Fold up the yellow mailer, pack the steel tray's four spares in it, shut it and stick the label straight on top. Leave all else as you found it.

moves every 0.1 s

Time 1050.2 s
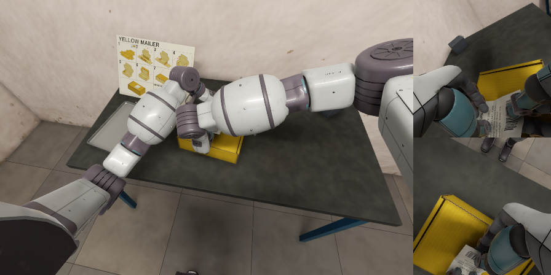C554 R505657367529550582483587453000t522546653i529563655m506563654e588558325 L508660387498600500402498480014t521460653i530426654m506425654e420637300 E511554

hold
Li500498501
Lt500499501m500498501
Rt499504499i500497499
R500499502t500501500i500499500m500499500 Li499497501
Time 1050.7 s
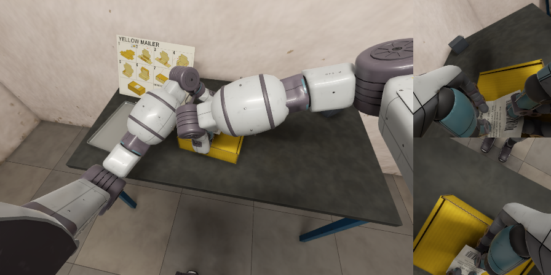C554 R505657366529550582483587453000t522546653i529563655m506563654e588558325 L508660387499600500402498480014t521459654i530425654m506425654e420637300 E511554

R500498502t500499500i500501500m500501500 L499508500
R501497503 Lm501498501
R501496503t500499500i500501500m500501500 Lt501501500i500497501
R501496503t500499500i500502500m500501500
Rt500497500i500503500m500503500 Lm500498501
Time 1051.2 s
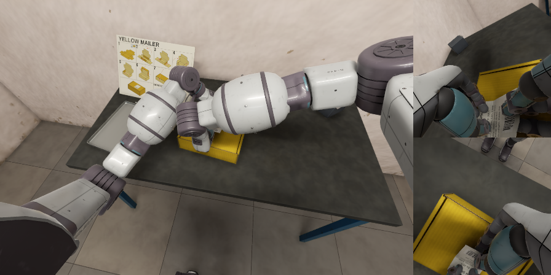C554 R506656367529550582483587453000t522545653i529565655m506565655e588557325 L508659387498600500402498480014t521459654i530425654m507425654e420637300 E511554

R501498502t500493500i500510499m500510500 Li500496501
R501496503t500490500i500513498m500516500 Lt501501500
R501496503t500489500i500521499m500519500 Lm499498501
R500497501t500490500i500519497m501517498 Lt501501499m499497501
Rt500494500i500514498m500506500
